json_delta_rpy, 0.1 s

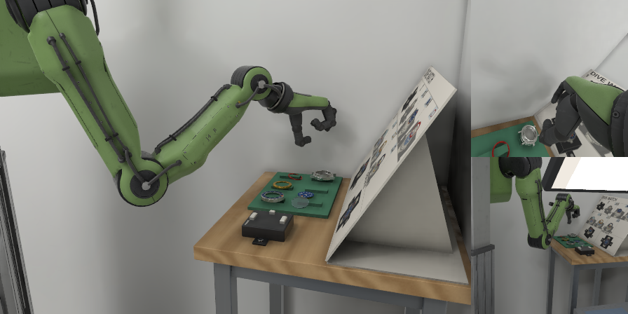R 598 -163 110, 40 -1 -92, 91 -2 40, 24, tips 16 20 106, 17 74 108, 6 43 75, -10 40 66. Base. Camera 58 -939 331, 38 89 -27, 92 -40 -3

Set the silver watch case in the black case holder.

{"arm": {"position": {"x": 1.9, "y": -1.0, "z": -6.8}, "rotation": {"roll": 0.0, "pitch": 4.1, "yaw": -0.2}}}
